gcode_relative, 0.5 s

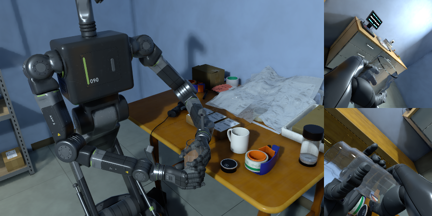R 468 168 74, 20 98 -4, 98 -21 0, 22, tips 15 24 122, 21 66 123, 4 56 123, -12 60 120, -27 85 110. L 461 106 143, 0 -100 -9, -100 0 0, 33, tips 17 -26 122, 21 -88 128, 4 -61 124, -12 -71 121, -27 -84 110. Camera 1086 -403 725, -75 51 -42, 58 81 -7

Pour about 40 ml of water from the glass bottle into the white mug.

T1 G91 G1 X0.0 Y0.0 Z0.0 A0.0 B0.0 C0.0 S7.3
T2 G91 G1 X0.0 Y0.0 Z0.0 A0.0 B0.0 C0.0 S18.6
T2 M100 (ring) 0.0 2.4 0.2
